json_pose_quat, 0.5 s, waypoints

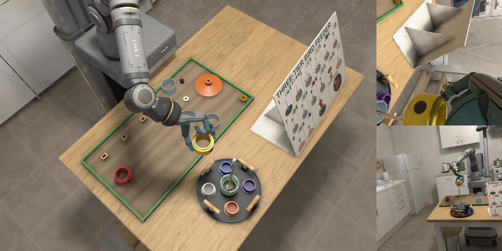R 584 -147 266, 60 -23 -77, 35 94 0, 36, tips 13 5 105, 13 71 106, 6 38 53. Base. Camera 811 -401 1001, -35 32 -88, 76 65 -7
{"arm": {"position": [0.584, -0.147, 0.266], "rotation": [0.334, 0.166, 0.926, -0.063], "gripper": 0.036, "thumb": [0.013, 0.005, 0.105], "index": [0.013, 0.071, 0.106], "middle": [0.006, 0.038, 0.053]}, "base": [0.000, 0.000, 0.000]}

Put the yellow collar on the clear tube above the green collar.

{"arm": {"position": [0.681, -0.141, 0.325], "rotation": [0.335, 0.169, 0.925, -0.059], "gripper": 0.021, "thumb": [0.013, 0.013, 0.105], "index": [0.013, 0.063, 0.106]}}
